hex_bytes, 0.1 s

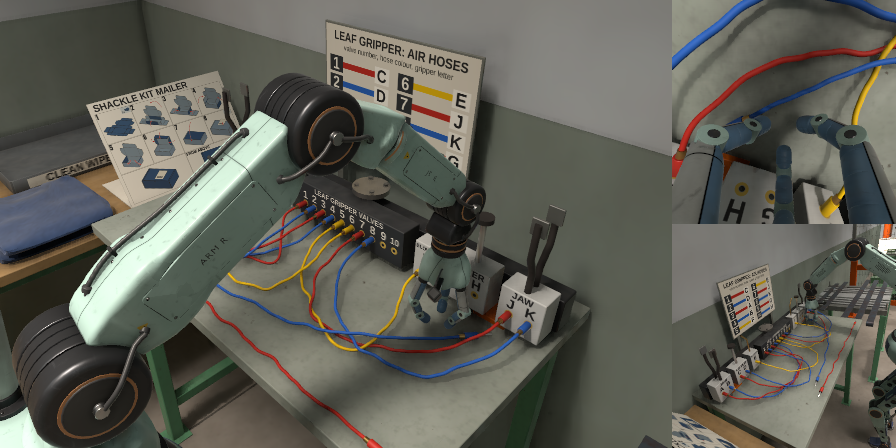R 191 707 776, -1 100 -2, -62 1 78, 34, tips 0 -25 147, 22 12 146, -22 12 146. Base. Camera 752, 0 54 84, 100 0 0

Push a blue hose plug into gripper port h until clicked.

80B7C780080E7EB8C8C4980080E8007F17FD801800800800800800800
